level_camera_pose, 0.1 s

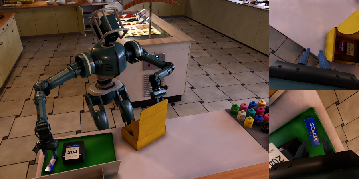R -502 974 924, -1 100 0, -99 -1 10, 45. L 176 910 1320, 24 86 -45, -81 -7 -58, 30. Base. Camera 1790, -1 50 87, 100 2 0
R375743481499600500401499510045 L544727580524586455419493442030 B500500500

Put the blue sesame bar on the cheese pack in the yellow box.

R375744481499600500401499510045 L544728580
